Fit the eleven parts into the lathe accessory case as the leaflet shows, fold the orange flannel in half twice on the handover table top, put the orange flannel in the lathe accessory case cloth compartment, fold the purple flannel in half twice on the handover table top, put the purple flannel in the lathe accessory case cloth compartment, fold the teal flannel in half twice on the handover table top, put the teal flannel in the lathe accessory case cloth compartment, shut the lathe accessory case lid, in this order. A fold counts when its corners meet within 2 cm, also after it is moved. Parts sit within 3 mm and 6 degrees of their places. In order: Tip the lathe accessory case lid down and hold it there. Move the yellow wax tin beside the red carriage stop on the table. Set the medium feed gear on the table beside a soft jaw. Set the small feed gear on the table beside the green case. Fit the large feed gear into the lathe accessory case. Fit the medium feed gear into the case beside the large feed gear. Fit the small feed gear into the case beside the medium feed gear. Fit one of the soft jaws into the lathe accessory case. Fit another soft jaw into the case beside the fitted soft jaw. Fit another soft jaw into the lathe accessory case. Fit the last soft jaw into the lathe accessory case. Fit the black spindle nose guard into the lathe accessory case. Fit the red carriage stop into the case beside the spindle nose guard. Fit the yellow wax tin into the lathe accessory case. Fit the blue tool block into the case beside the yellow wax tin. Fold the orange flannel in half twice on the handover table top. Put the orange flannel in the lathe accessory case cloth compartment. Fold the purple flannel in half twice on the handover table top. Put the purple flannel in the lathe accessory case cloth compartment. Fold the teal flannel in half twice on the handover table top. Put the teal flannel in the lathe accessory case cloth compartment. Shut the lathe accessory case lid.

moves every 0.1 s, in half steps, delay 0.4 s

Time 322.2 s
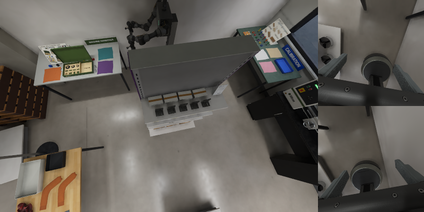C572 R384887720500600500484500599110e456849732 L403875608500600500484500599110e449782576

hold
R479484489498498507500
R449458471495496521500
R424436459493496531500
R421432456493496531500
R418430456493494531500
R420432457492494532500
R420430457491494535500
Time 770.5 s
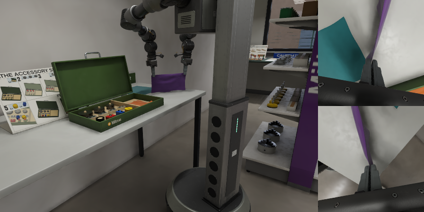C516 R547556657490599507475491596003e596460688 L486556641506599510525509404002e454459589

R502524486 L500526488
R502518482 L500520482
R502514478 L502514476502502500500
R502510474502500500500 L502510474
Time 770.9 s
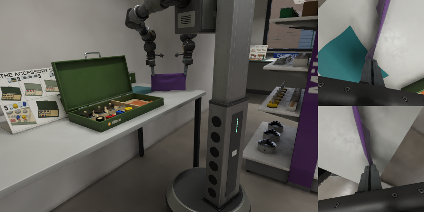C516 R549557657490599510492490599003e596462688 L486556652508599511509510401002e460459593

R502508472 L502508472
R502508470502500500500 L502506472502500500500
R504508472 L502508470
R504510472502500500500e476510490 L502512470502500500500
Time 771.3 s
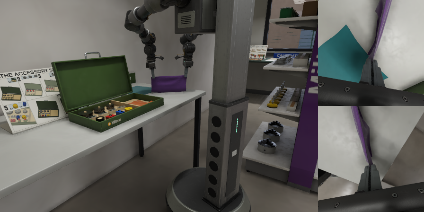C516 R549561654491599510492489599003e594465686 L486561649508599512508511401002e459462592

R504512472504500500500 L502514472502500500500
R502514472 L502514472
R502516472504500500500 L502514472504500502500
R502516472 L502516472
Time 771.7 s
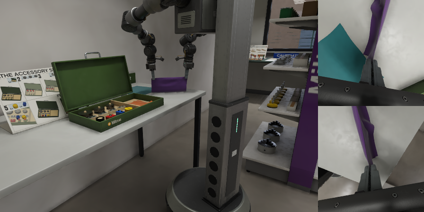C516 R549562648491599511492488599003e591469684 L486562643508599513508512401002e454463588

R504518472504500502500 L504518472504500500500
R504518474504500502500 L502520474504500498500
R504522476504500502500 L502522476504500498500
R502524478504500502500 L500522478506500498500
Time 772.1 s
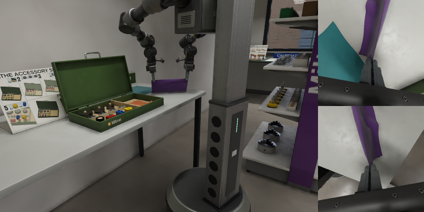C516 R550565642490599513492486599003e585472681 L487565637508599515508514401002e451465584

R502526478504500504500 L502524478506502498500
R502524478506500504500 L502526478506502498500e488514480
R502524478 L502526478504500498500
R504524478504500502500 L502524476504500498500
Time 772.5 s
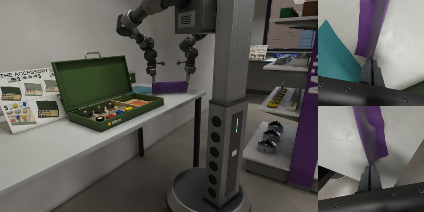C516 R550569637489598516492483598003e581477678 L487569632508598518508517402002e448469579

R504526478504500504500 L502524476506500498500
R502526478506500504500 L502524478506502498500
R502526476506500504500 L500526478506502498500
R502524476506498504500 L500526478506500498500
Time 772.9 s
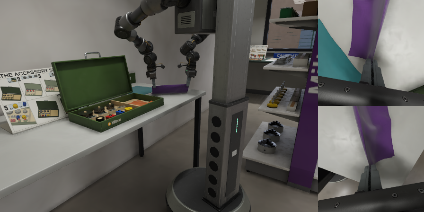C516 R550574632487597519492480598003e579483673 L488574627510597521508520402002e445472575

R504524478 L502524478506500498500
R502522480504500502500e490520476 L502524478504500498500
R502522480504500502500e488518476 L502522480504500498500
R502518484 L500518484
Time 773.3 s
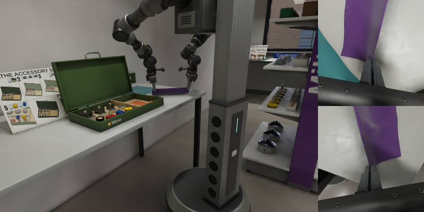C516 R551580628485596522493476597003e577489668 L488580623511596524507524403002e443476570

R502514488 L500512488
R502508492 L500508492502502500500
R502506494 L500508492
R502504496 L500504494500500500500
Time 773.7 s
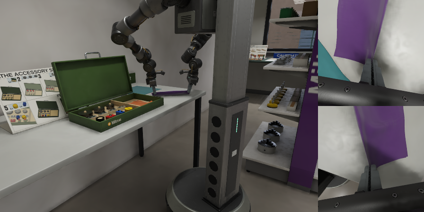C516 R551584623483595525492473596003e575494663 L488584618513595527508527404002e442480565

hold
hold
hold
R502500496500500500513 L500500496498500500513
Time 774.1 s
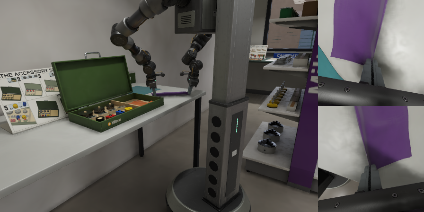C516 R551587621483595525492473596003e575496661 L488587616513595529507528404002e442482563

R502500490498500500528 L500500492496500500528
R502500486496500500500 L502500488496500500500
R500500486494500500500 L504498486496500500500
R502500484 L502500484496500500500
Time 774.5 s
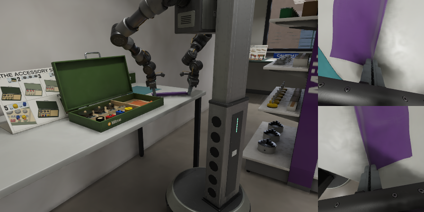C516 R551587621483595525492473596003e575496661 L488587616513595528508527404002e442482563

R502498482496500500500 L502500482
R502498480 L502500480498500500500
R500500482498500500500 L502500480498500500500
R500500480498500500500 L502500480496500500500
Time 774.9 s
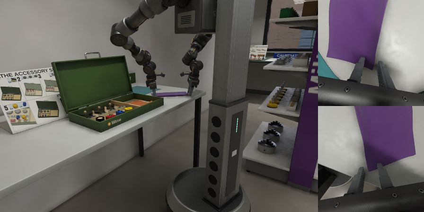C516 R552587618483596523492476597031e575497661 L489587613513596525508524403030e442482563

R502500480 L502500480
R502496482496500500500 L502496484496500498500
R502492484496500500504 L502492484496500498504
R500482490494500500500e490490502 L500482488494500500500
